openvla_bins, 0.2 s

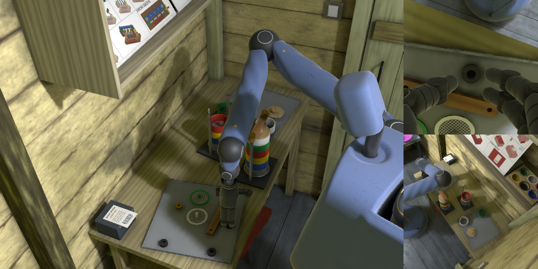R 109 322 1725, 5 76 65, -16 64 -75, 35, tips 0 -29 176, 15 28 178, -15 28 178. Base. Camera 1432, -5 -76 -65

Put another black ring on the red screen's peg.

129 130 130 128 128 128 58 128 128 128 128 128 128 128 128 128 128 128 128
